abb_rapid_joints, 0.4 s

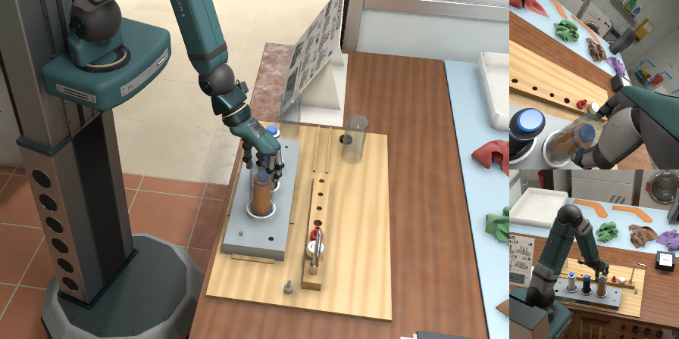R joints 9 27 133 -17 0, 514 -56 178, 0 0 -100, 99 -15 0, 37, tips 17 13 124, 12 85 125, 6 45 69. Torso joints 776. Base. Camera 923 -1009 1096, -31 68 -66, 90 43 3
MoveAbsJ [8.9,26.7,133.0,-16.6,-0.3], vmax, fine, tool0;
g_MoveTo 37.1;
Set_thumb [17.4,12.8,124.0];
Set_index [12.5,85.1,125.4];
Set_middle [6.3,44.7,69.4];
Set_torso [775.8];
Set_base [0.0,0.0,0.0];

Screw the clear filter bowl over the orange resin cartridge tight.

MoveAbsJ [8.9,26.7,132.9,-16.4,-0.3], vmax, fine, tool0;
g_MoveTo 28.7;
Set_thumb [-10.0,19.9,123.3];
Set_index [39.3,78.2,125.5];
Set_middle [6.3,44.7,68.6];
